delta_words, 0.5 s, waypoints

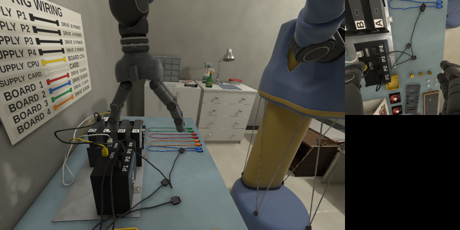R -56 193 367, 13 99 -1, 99 -13 -6, 152, tips 0 -92 176, 15 91 178, -15 90 178. Base. Camera 1231, 3 41 91, 100 -7 0

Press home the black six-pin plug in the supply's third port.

R right 3 down 32 cw 1t500500500i500499500m500500500 B500500500
